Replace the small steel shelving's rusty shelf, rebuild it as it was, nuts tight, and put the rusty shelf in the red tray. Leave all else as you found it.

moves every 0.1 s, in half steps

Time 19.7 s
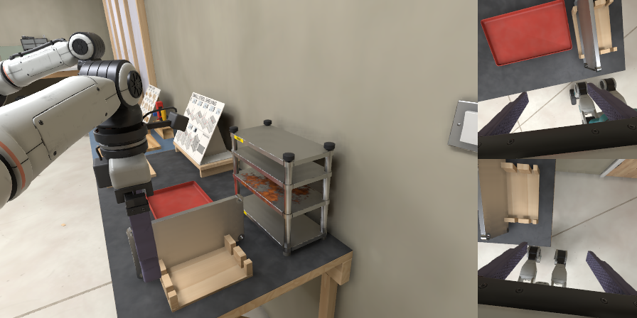C522 R457579348500600500540500409128e445526275 L411566432500600500540500409128e339522430

hold
R500496500 L500496500
R500488500e500488500 L500488500e500488500
R500476500e500474500 L500476500e500474500
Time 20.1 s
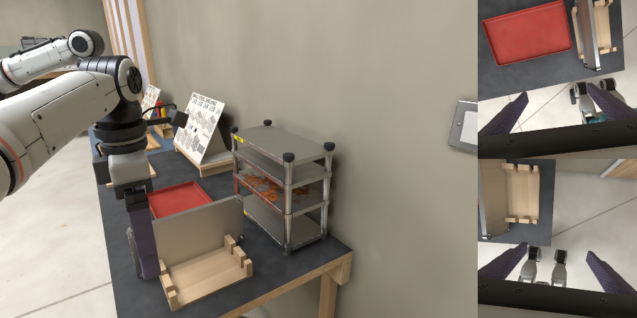C522 R457577348500600500541500409128e444525275 L411564432500600500540500409128e339521430

R500464500e500464500 L500464500e500464500
R500454500e498460501 L500454500e501458497
R500448500e499458503 L500450500e503456497
R500454500e498458501 L500454500e502458499
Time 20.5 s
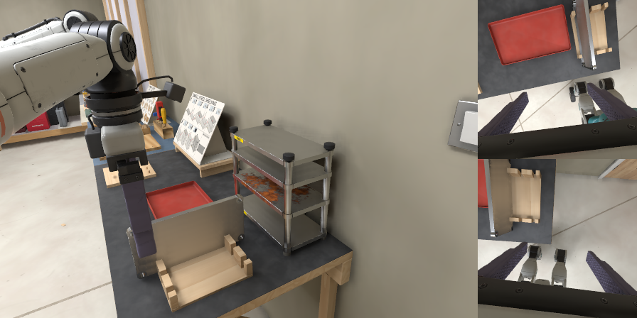C522 R457566348500600500540500409128e444516275 L411554432500600500540500409128e340512429

R500462500e500460500 L500460500e500460500
R500462500e500460500 L500462500e500460500
R500460500e500460500 L500460500e500460500
R500462500e500460500 L500462500e498462501
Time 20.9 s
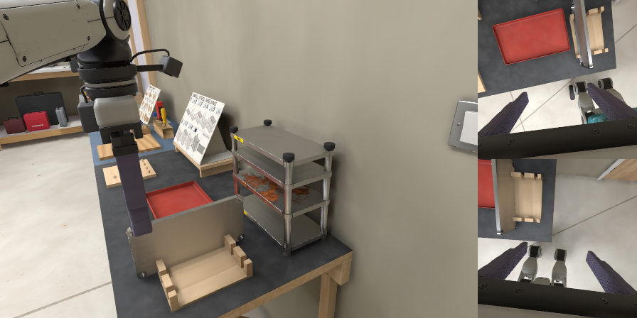C522 R457557348500600500540500409128e444507275 L411545432500600500540500409128e340503429

R500462500e500462500 L500464500e500462500
R500462500e500462500 L500462500e500462500
R500460500e500462500 L500460500e500460500
R500462500e500460500 L500462500e500460500
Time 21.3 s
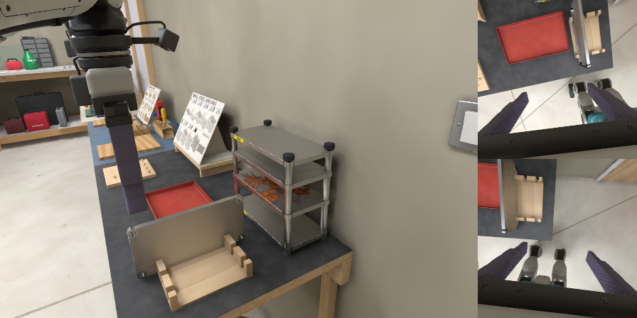C522 R457549348500600500540500409128e444498275 L411536432500600500540500409128e340494429

R500462500e500460500 L500462500e500460500
R500462500e502462499 L500462500e501462502
R500462500e502462499 L500462500e501462502
R500464500e502460499 L500464500e499462503
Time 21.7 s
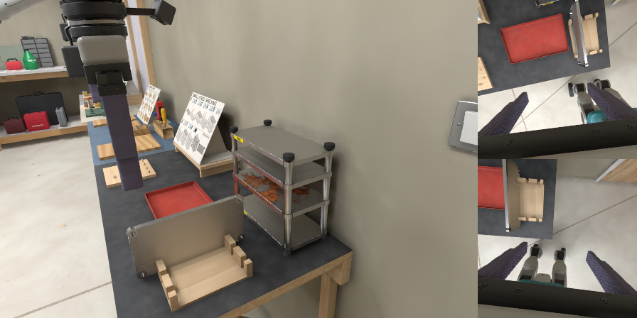C522 R457540348500600500540500409128e444489275 L411528432500600500540500408128e340486429

R500470500e501460497 L500470500e497462503
R500482500e501474497 L500482500e497474503
hold
hold
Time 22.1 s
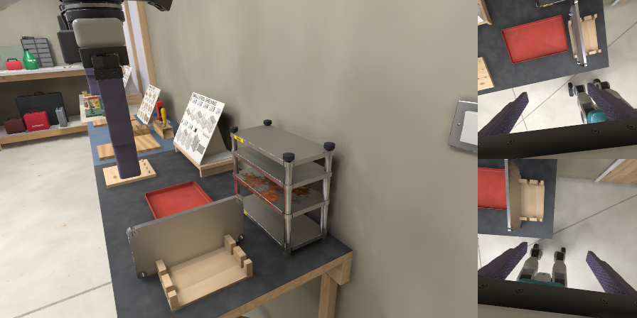C522 R457537348500600500540500409128e445484275 L411525432500600500540500409128e339480430

hold
hold
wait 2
L499498503
L497496505499498498500
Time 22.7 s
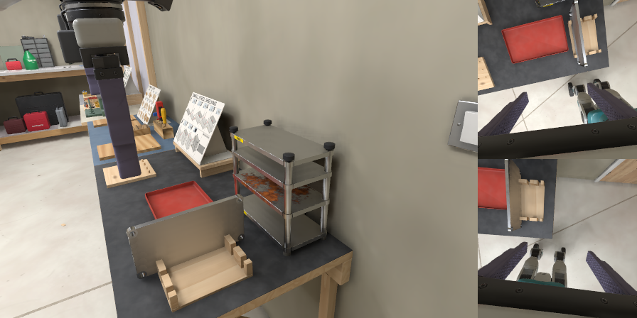C522 R457537348500600500540500409128e445484275 L411524432500600500541500409128e339480430

L495494510498496494500
L491492518498496492500e478504503
L486492523497494490500e471504501
L486488528496494489500e466506504
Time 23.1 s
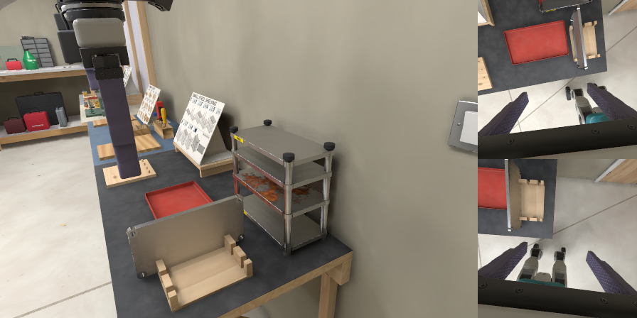C522 R457537348500600500540500409128e445484275 L408523437507600498544495410128e335481430

L482488531495494485500e462510506
L480488536493492483500e456514505
L476488539492490481500e454518508
L475488541492490480500e452522509
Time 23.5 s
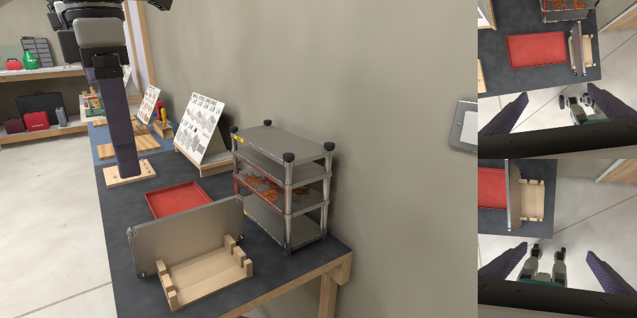C522 R457537348500600500540500409128e445484275 L404520445521598493548484414128e325484432

L474492544492490480500e450530509
L474494544491492478500e449534510
L474498544490492474500e447540510
L478502544489492472500e449548512
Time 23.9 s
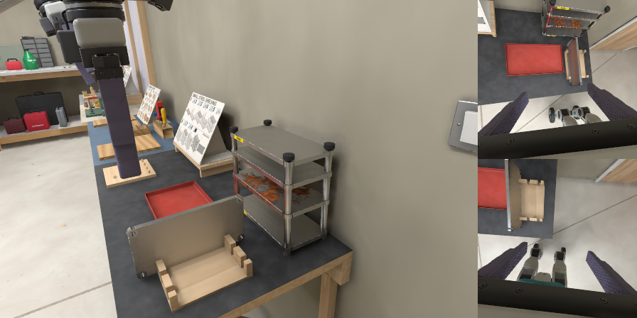C522 R457537348500600500540500409128e445484275 L398519454540591487549467419128e313492435

L482506543487494473500e456552514
L487510540487496471500e463556516
L494514535487498471500e467562516
L501518531487500471500e476566518
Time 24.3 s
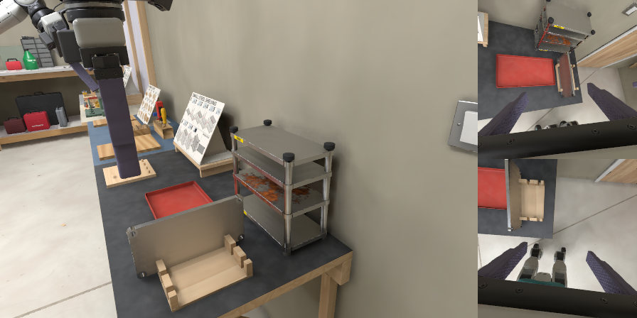C522 R457537348500600500540500409128e445484275 L396521463560577479541448425128e305506438

L513518527486502469500e485568519
L524520522486504469500e496568522
L536518514487508471500e507568521
L547516504489510472500e517564522
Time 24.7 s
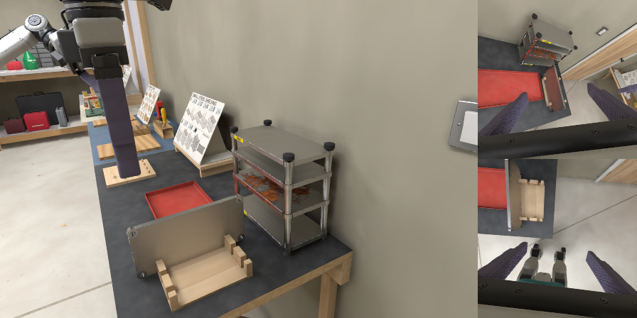C522 R457537348500600500540500409128e445484275 L402525467575558468523432430128e304521443

L560512496491512471500e529562525
L569506487492514473500e539556525
L579504479492516475500e551550524
Re500496500 L591506470495518478500e560540523
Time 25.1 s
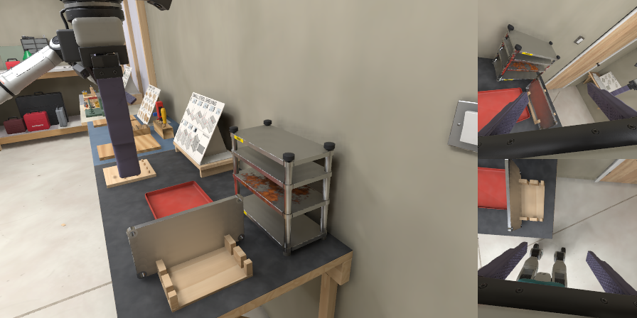C522 R457537348500600500540500409128e445484275 L418527463580540456500425434128e313534449

L602510458498518482500e568532523
L614512443503522484500e584522522
L616524435508524491500e591506518
L610530430511522496500e589498510
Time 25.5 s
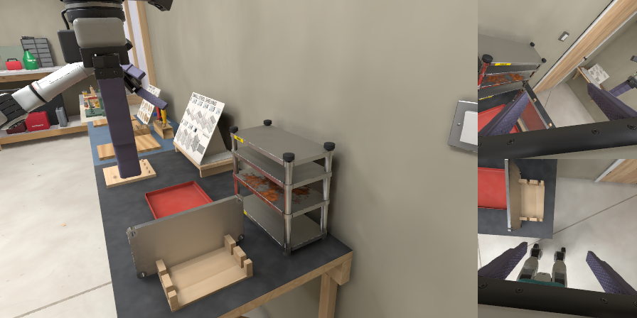C522 R457537348500600500540500409128e444484275 L443531450574535443482428433128e331539453

L602534424515522500500e587490504
Re500500500 L595536422520520502500e585478499
Re499500498 L587534423524520503500e579468492
L577530426526518504500e576466487
